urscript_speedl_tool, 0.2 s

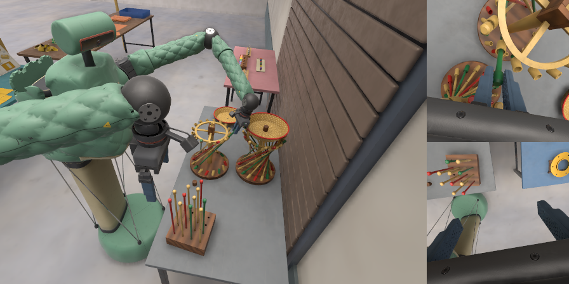R -110 421 349, 0 100 0, -8 0 -100, 110. L 169 789 1011, -26 96 6, -24 -13 96, 15. Base. Camera 1868, 4 66 75, 100 -5 0

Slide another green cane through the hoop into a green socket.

speedl(in_tool([0.003, 0.001, 0.001, 0.00, 0.00, 0.00]), a=5) # right
rq_move(0) # right
speedl(in_tool([0.007, -0.001, 0.033, -0.01, 0.04, 0.00]), a=5) # left
rq_move(235) # left
set_base([0.000, 0.000, 0.00])
